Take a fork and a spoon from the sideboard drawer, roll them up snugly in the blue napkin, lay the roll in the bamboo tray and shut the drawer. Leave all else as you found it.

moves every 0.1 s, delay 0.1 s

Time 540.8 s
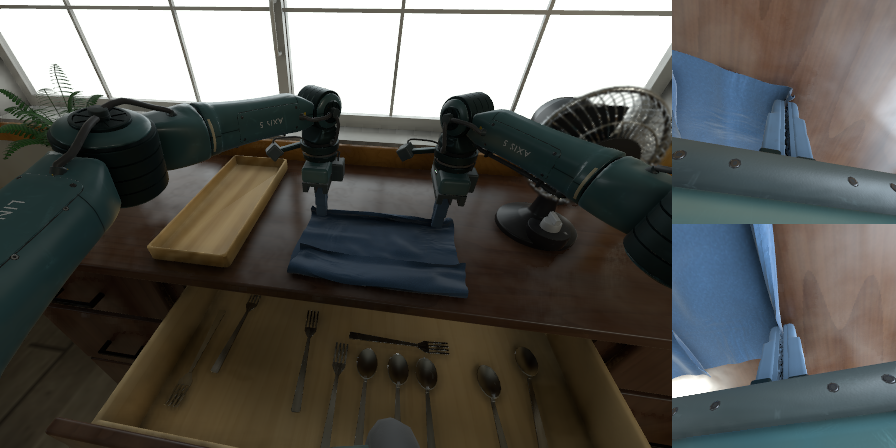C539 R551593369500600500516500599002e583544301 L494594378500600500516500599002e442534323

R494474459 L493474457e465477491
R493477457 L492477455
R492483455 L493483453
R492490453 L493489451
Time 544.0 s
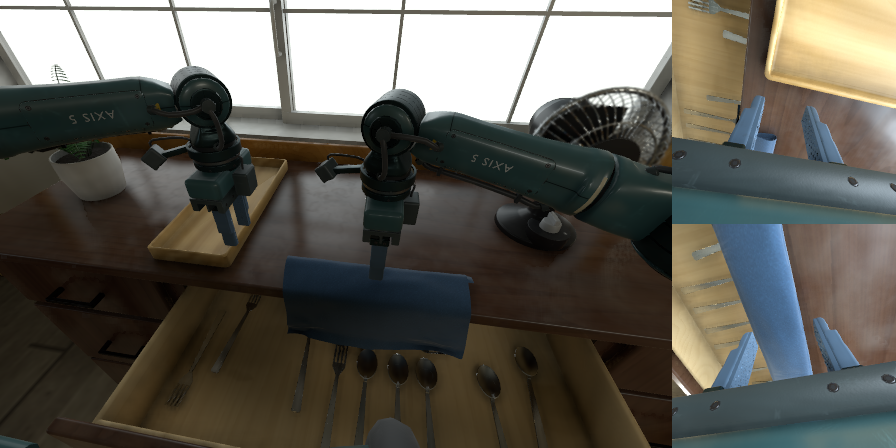C539 R517585336500600500516500599062e583543301 L460582348500600500516500599042e397527306

hold
hold
hold
hold
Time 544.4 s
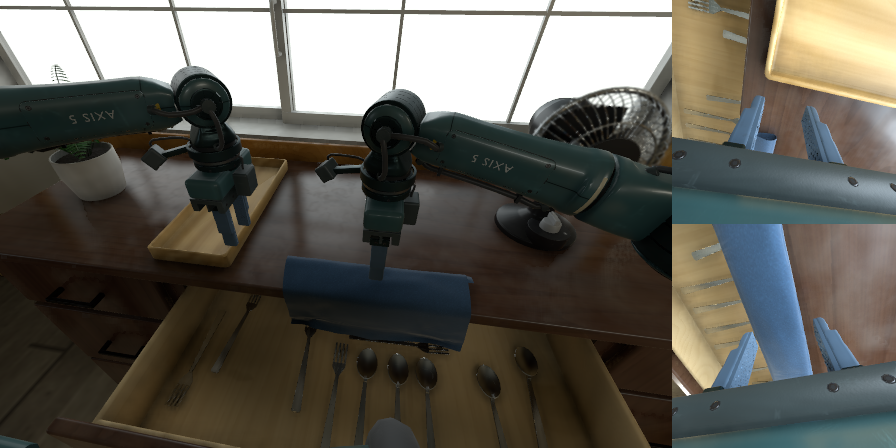C539 R517585336500600500516500599062e583543301 L460582348500600500516500599042e397527306

hold
hold
hold
hold
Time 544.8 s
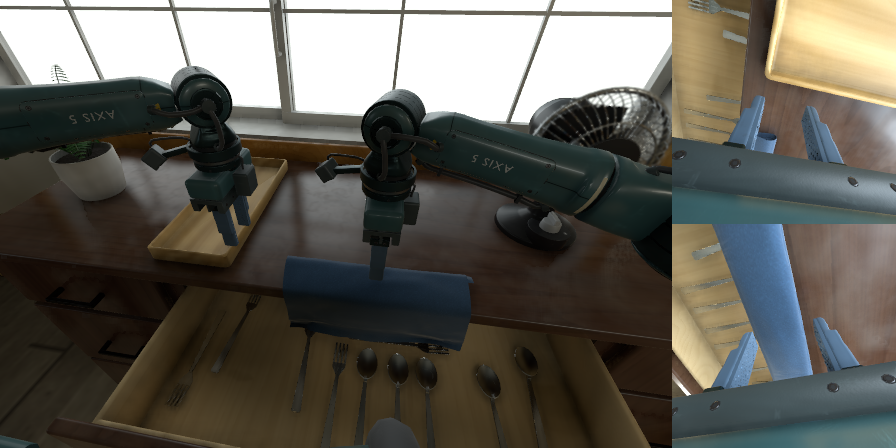C539 R517585336500600500516500599062e583543301 L460582348500600500516500599042e397527306

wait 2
R500514499500501500500
R500528498500502500500
R501528498
R500519500
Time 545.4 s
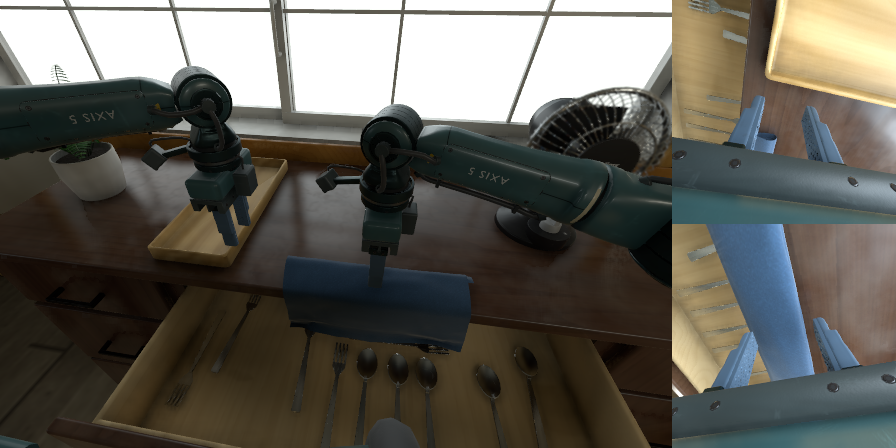C539 R517591335500600500517500599062e583546301 L460582348500600500516500599042e397527306

R500510500
hold
hold
R500500500500500500460
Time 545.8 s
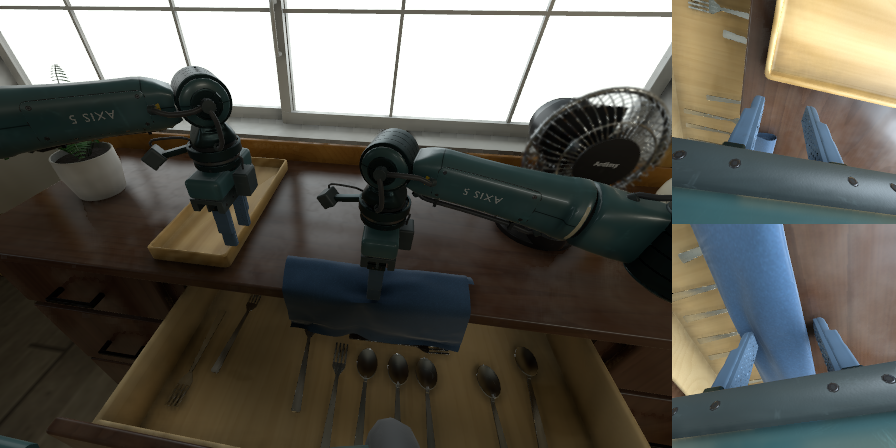C539 R517597335500600500518500598062e583548301 L460582348500600500516500599042e397527306

R500500500500500500460
R500500500500500500460
R500500500500500500490
R500500500500500500490
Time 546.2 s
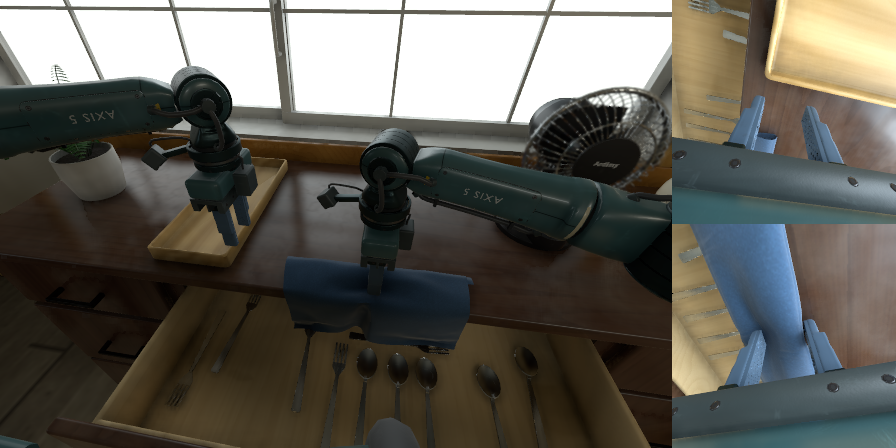C539 R517596335500600500518500598039e584548301 L460582348500600500516500599042e397527306

R500500500500500500490
R500500500500500500490
R500500500500500500490
R500500500500500500490
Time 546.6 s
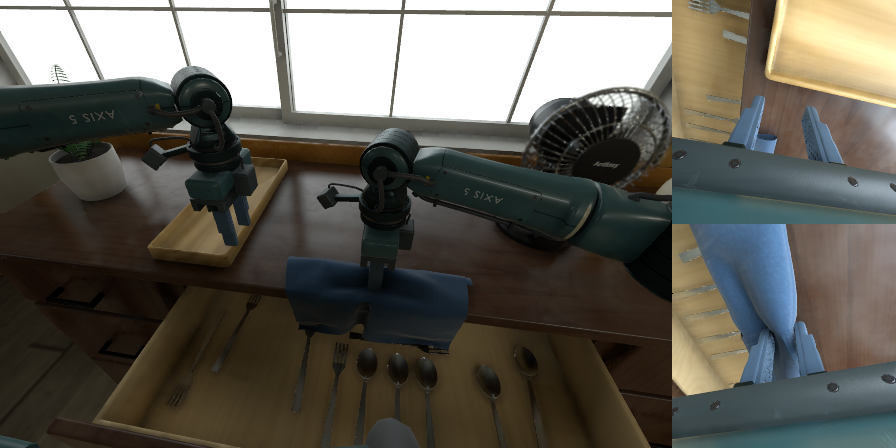C539 R517596335500600500518500598025e584548301 L460582348500600500516500599042e397527306

R500500500500500500490
R500500500500500500493
R500500500500500500493
R500500500500500500494
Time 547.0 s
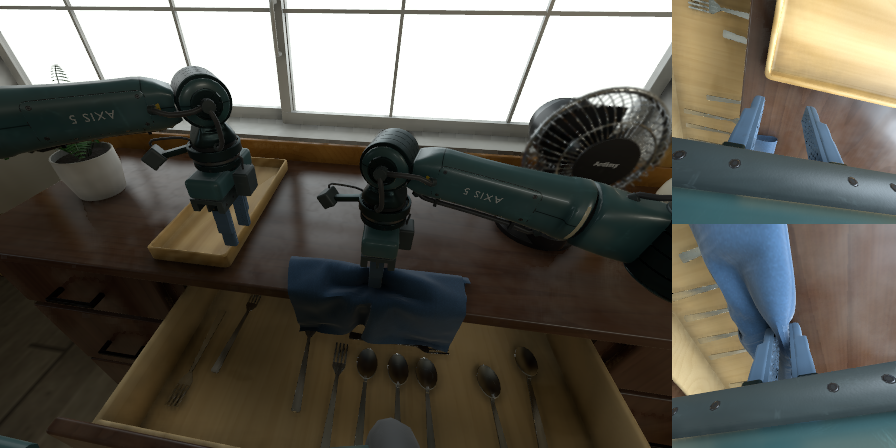C539 R517596335500600500518500598013e584548301 L460582348500600500516500599042e397527306

R500500500500500500494
hold
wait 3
R500498501
R501485505501500500500
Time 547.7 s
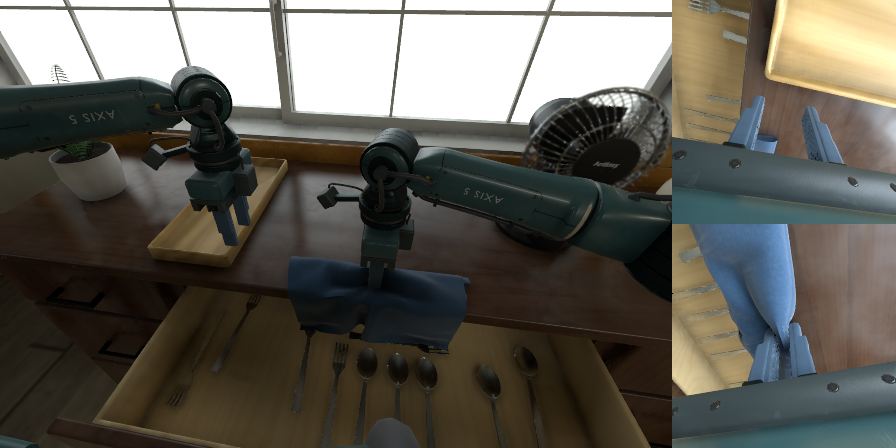C539 R517596335500600500518500598013e584548301 L460582348500600500516500599042e397527306

R502469511503500499500
R503459520508499498500
R504455529512499498500
R505456536514499498500
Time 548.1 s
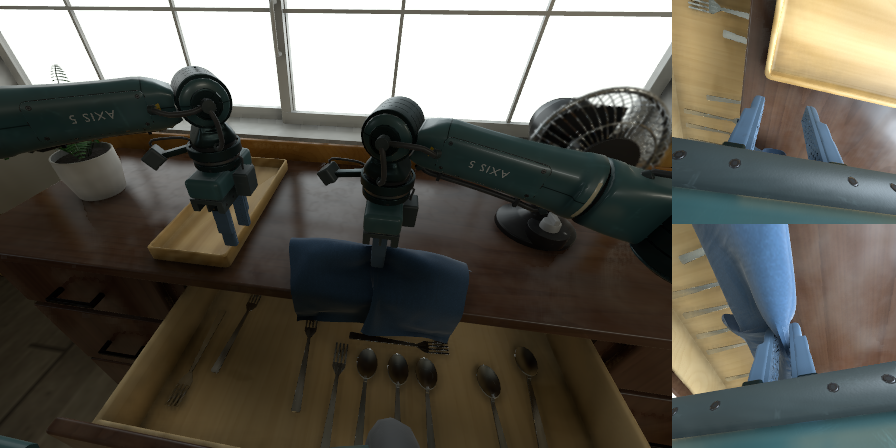C539 R518585340501600505517495598013e582542301 L460582348500600500516500599042e397527306

R506460540515499497500
R507469546513499498500
R508477551511500498500
R509485554510500498500
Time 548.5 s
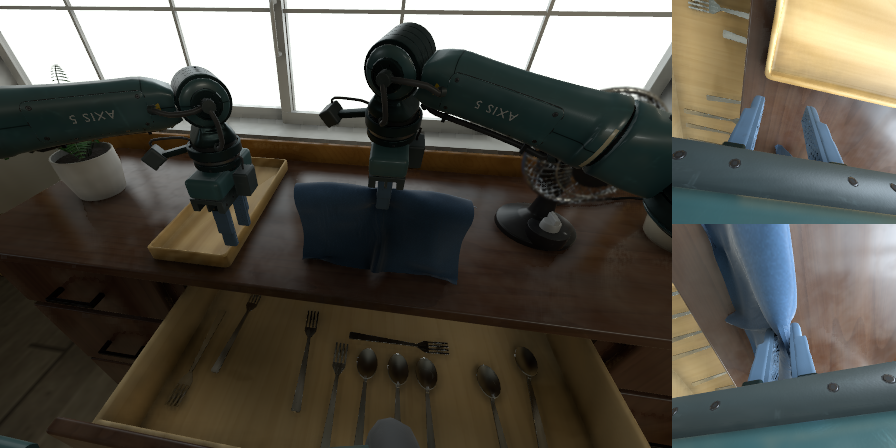C539 R520569357504597525515475596013e579532302 L460582348500600500516500599042e397527306

R508491553510500499500
R508502546508500499500
R506513533506500499500
R500528506502500500500
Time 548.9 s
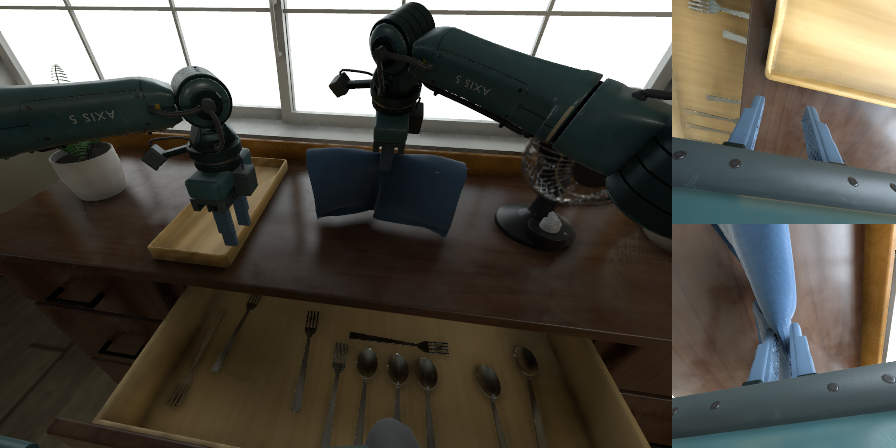C539 R524565379506593537515463592013e569529303 L460582348500600500516500599042e397527306

R496539479498500500500
R494541462492500501500
R493537455487500502500
R492533452485500503500
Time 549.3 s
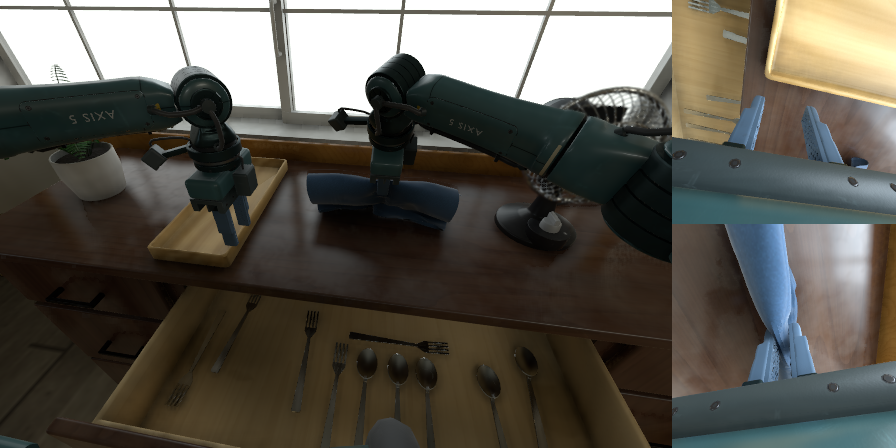C539 R523579374506594535515465592012e574536303 L460582348500600500516500599042e397527306

R492530451485500503500
R494523456486500502500
R494517461487500501500
R494512465488500502500
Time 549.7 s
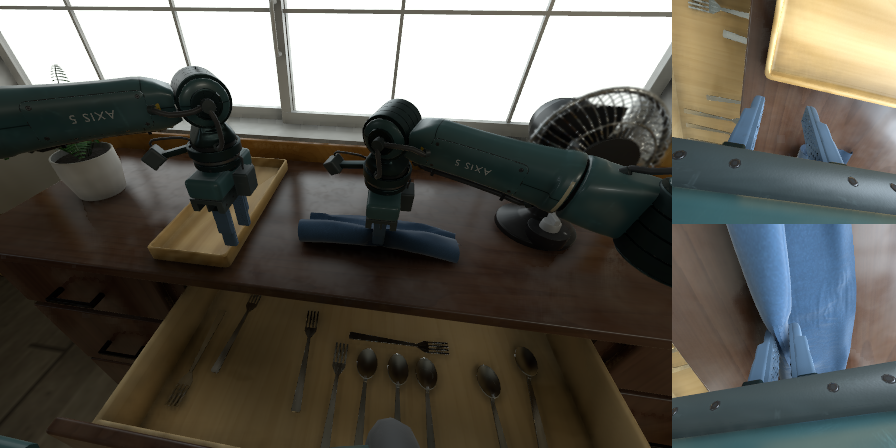C539 R520592354502599515516485598012e580544302 L460582348500600500516500599042e397527306

R495509469489500502520
R497505481
hold
R500500500499500500500
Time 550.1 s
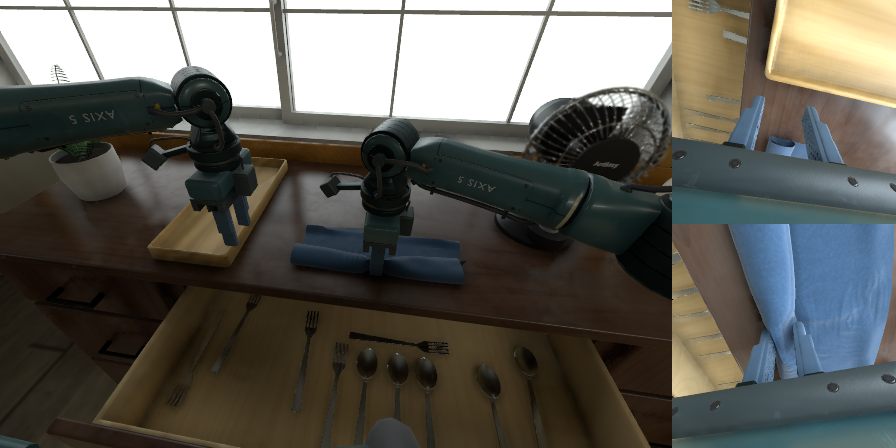C539 R518596341500600501516499599025e581547302 L460582348500600500516500599042e397527306

R501497501 L501500500
R505482503 L505501502
R512470506500500500510 L511503506
R525478512 L525506514
